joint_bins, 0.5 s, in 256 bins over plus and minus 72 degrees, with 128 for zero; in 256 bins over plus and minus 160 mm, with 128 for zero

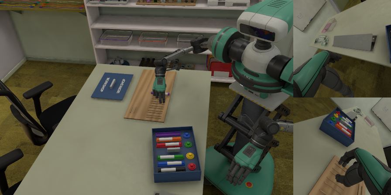R joints -28 57 33 116 88 -66 -44, 375 -381 104, 2 1 -100, 70 71 1, 29, tips 15 25 125, 24 69 125, 6 69 126, -10 40 66, -21 39 59. L joints 71 68 -56 109 61 -72 39, 552 294 246, 1 0 -100, -100 0 -1, 96, tips 15 12 123, 21 -106 124, 4 -106 125, -13 -107 122, -28 -104 102. Torso joints 247. Base. Camera 1216 642 1196, -45 -63 -63, -78 62 -6

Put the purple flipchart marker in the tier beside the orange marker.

115 110 157 116 135 110 103 77 128 128 128 128 128 128 128 128 128 128 128 128 128 128 128 128 128 128 128 128 128 128 255 128 128 128 128 128 128 128 128 128 128 128 128 128 128 128 128 128 128 128
